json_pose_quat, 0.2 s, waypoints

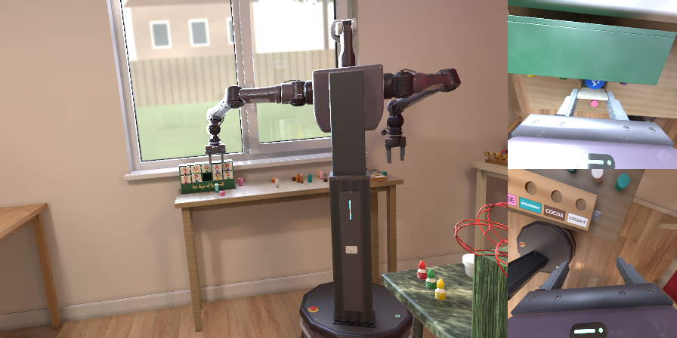R 428 -226 121, 0 0 -100, 71 -71 0, 90. L 224 726 148, 0 0 -100, 39 -92 0, 51. Base. Camera -1686 -47 481, 94 28 -17, 27 -96 -7
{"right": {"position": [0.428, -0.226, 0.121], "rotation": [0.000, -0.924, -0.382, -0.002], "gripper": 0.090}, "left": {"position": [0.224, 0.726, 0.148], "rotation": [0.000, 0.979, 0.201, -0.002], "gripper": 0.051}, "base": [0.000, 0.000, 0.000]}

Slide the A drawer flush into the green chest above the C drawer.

{"right": {"rotation": [0.001, -0.924, -0.382, -0.002]}, "left": {"position": [0.243, 0.734, 0.147], "rotation": [-0.001, 0.980, 0.201, -0.001], "gripper": 0.043}}
